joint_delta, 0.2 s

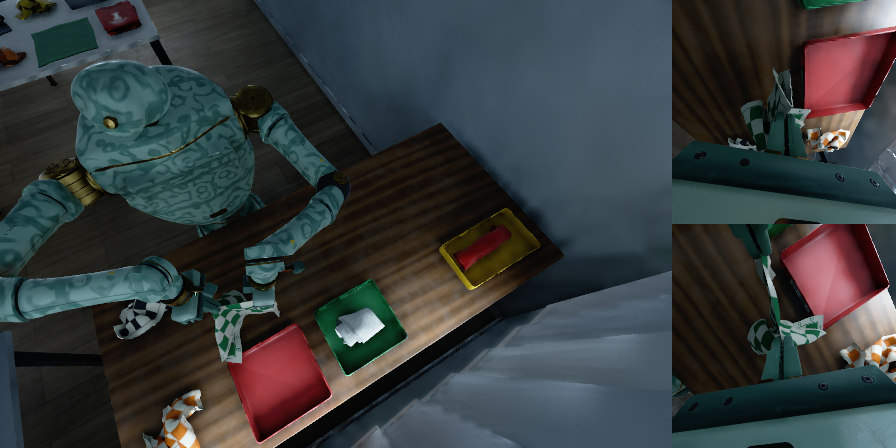R joints 126 34 -113 116 -107 71 -10, 491 -91 206, 24 19 -95, 92 -35 16, 2. L joints 86 20 -64 93 117 -115 -5, 532 24 206, 7 -29 -95, 93 -33 17, 2. Torso joints 255. Base. Camera 763 118 1005, -37 21 -91, 50 87 0

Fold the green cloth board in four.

R501490508534481519613501 L501493501481540477440502 B500500500
